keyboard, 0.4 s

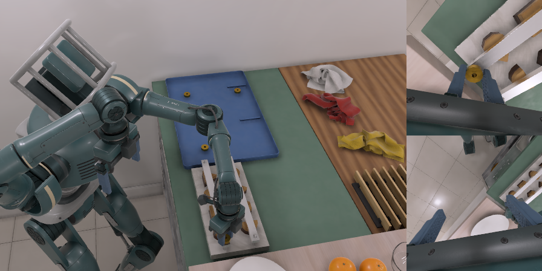R -196 796 728, 0 100 0, 47 0 88, 110. L 74 1152 781, -1 100 0, 68 1 73, 29. Base. Camera 1239, 0 68 73, 100 0 0

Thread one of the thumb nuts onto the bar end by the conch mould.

L> a1 w1 e20 x11
